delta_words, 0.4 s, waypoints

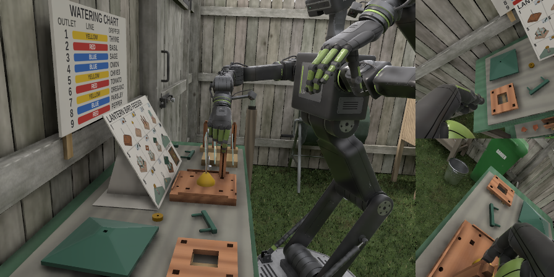R 66 307 1023, 0 100 0, -7 0 -100, 8, tips 15 30 124, 16 61 125, 7 45 63, -10 42 56, -22 42 51. L 273 62 689, 0 100 0, 97 0 26, 96, tips 15 12 123, 21 -106 124, 4 -106 125, -13 -107 122, -28 -104 102. Base. Camera 1271, 1 26 97, 100 -4 0

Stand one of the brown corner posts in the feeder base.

R left 1 down 3 cw 1 tipright 1 close 8t502518494i503483494r501499501l501499501 L right 0 tipaway 0 B500500500
